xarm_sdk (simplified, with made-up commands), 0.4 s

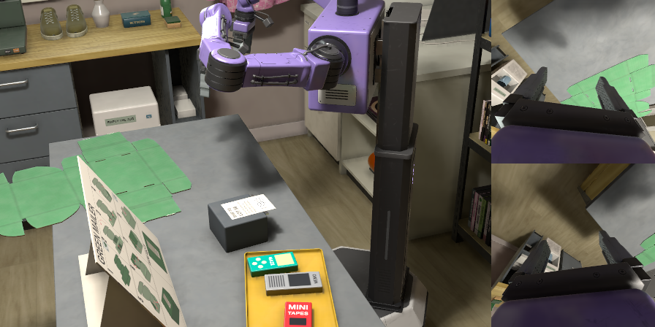R 430 -151 198, 14 0 -99, 0 100 0, 94. L 429 149 199, 14 0 -99, 0 100 0, 94. Base. Camera -268 1886 923, 29 -83 -47, -95 -30 -5
right.set_servo_cartesian([430.1, -150.9, 198.3, -179.9, 7.9, -180.0])
right.set_gripper_position(850)
left.set_servo_cartesian([429.0, 149.2, 199.0, 179.9, 7.9, -179.8])
left.set_gripper_position(850)
base.move(0.0, 0.0, 0.0)

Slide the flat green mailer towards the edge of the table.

right.set_servo_cartesian([430.3, -149.9, 198.2, -179.9, 7.9, -179.5])
left.set_servo_cartesian([428.0, 149.5, 199.0, 179.9, 8.0, -179.8])
base.move(-0.1, 0.0, 14.0)
